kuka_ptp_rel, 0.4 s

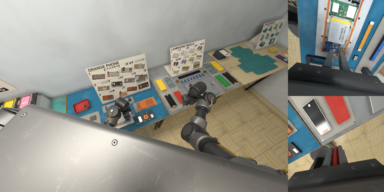R joints 26 -10 22 76 -68 -110 -150, 532 -211 141, 0 0 -100, 36 -93 0, 16. L joints -7 -1 1 100 -21 -93 -34, 358 233 43, 0 0 -100, 80 60 0, 19. Torso joints 945. Base. Camera 115 17 841, 50 13 -86, 26 -97 0

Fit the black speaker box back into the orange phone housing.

R: PTP_REL {A1 -0.08, A2 -0.12, A3 0.19, A4 0.25, A5 -0.06, A6 -0.13, A7 -0.13}
R: GRIP(0.4)
L: PTP_REL {A1 7.21, A2 0.48, A3 4.38, A4 -7.78, A5 -0.52, A6 0.79, A7 -3.72}
L: GRIP(24.0)
